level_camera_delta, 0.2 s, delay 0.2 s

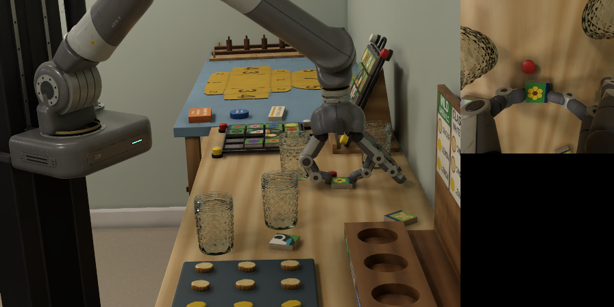R 207 552 1546, 5 100 -1, 100 -5 -6, 36, tips 0 -31 158, 30 119 161, 0 28 159, -30 120 161. Base. Camera 563, -2 30 96, 100 6 0

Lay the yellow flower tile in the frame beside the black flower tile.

R500496500500500500485t500502499i500497502m500496499r500500500 B500500500
